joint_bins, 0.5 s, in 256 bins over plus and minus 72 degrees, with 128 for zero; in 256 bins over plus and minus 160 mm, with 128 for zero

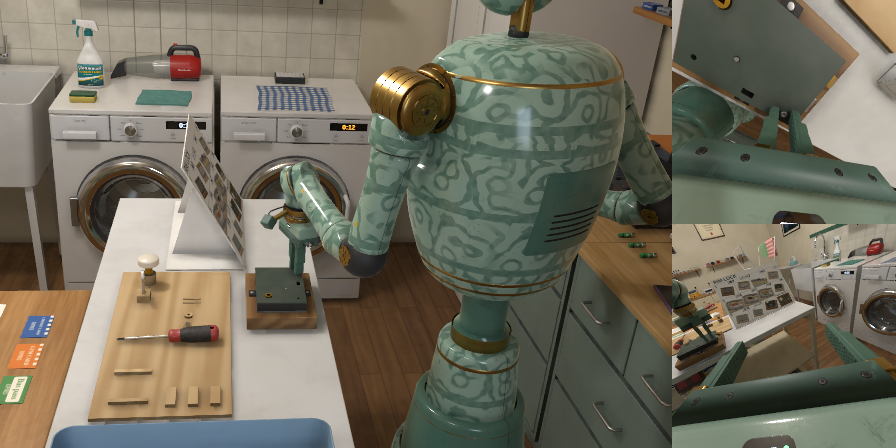R joints -34 22 7 116 -78 37 -103, 332 -237 196, 80 58 -14, 58 -81 -1, 110. L joints 5 6 -6 101 54 -130 137, 365 239 72, 0 0 -100, 99 -11 0, 16. Torso joints 487. Base. Camera -981 1098 910, 74 -53 -41, -56 -83 6

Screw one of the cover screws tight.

128 128 128 128 128 128 128 255 127 122 133 128 120 129 145 28 128 128 128 128
